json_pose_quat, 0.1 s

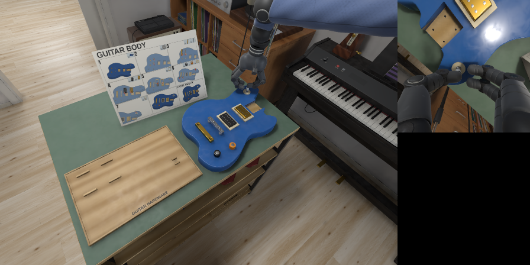R 875 -464 72, 0 0 -100, 58 82 0, 9, tips 0 -15 156, 15 17 160, -15 17 160. Base. Camera 328 86 699, 51 -30 -81, -44 -90 5
{"arm": {"position": [0.875, -0.464, 0.072], "rotation": [0.000, 0.303, 0.953, -0.002], "gripper": 0.009, "thumb": [0.000, -0.015, 0.156], "index": [0.015, 0.017, 0.160], "middle": [-0.015, 0.017, 0.160]}, "base": [0.000, 0.000, 0.000]}

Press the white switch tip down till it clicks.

{"arm": {"position": [0.874, -0.464, 0.058], "rotation": [-0.001, 0.302, 0.953, 0.001], "gripper": 0.017, "thumb": [0.000, -0.023, 0.164]}}
